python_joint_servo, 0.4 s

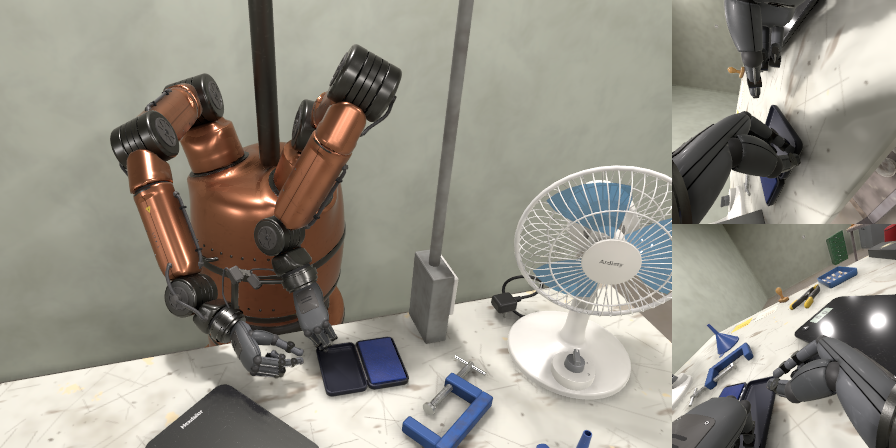R joints -25 85 9 69 -81 -35 117, 445 356 60, -51 82 -25, 86 49 -17, 0, tips 13 31 104, 13 48 106, 5 37 62, -8 34 56. L joints 32 36 15 135 59 -62 -58, 360 361 17, -24 28 -93, -77 -64 1, 0, tips 12 -33 104, 14 -45 106, 6 -37 61, -9 -34 54. Torso joints 80. Camera 1013 728 754, -75 -39 -54, -47 88 1
right.servo_j([-0.435, 1.487, 0.156, 1.205, -1.417, -0.606, 2.035])
right.gripper.move(0.000)
right.move_thumb(0.013, 0.031, 0.104)
right.move_index(0.013, 0.048, 0.106)
right.move_middle(0.005, 0.037, 0.062)
right.move_ring(-0.008, 0.034, 0.056)
left.servo_j([0.564, 0.633, 0.269, 2.348, 1.029, -1.090, -1.021])
left.gripper.move(0.000)
left.move_thumb(0.012, -0.033, 0.104)
left.move_index(0.014, -0.045, 0.106)
left.move_middle(0.006, -0.037, 0.061)
left.move_ring(-0.009, -0.034, 0.054)
torso.move(0.080)

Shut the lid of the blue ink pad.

right.servo_j([-0.435, 1.487, 0.157, 1.206, -1.416, -0.606, 2.033])
right.move_thumb(0.013, 0.031, 0.105)
left.servo_j([0.649, 0.550, 0.292, 2.396, 0.927, -0.961, -0.938])
left.move_thumb(0.013, -0.036, 0.103)
left.move_index(0.015, -0.041, 0.104)
left.move_middle(0.006, -0.036, 0.060)
left.move_ring(-0.009, -0.034, 0.053)
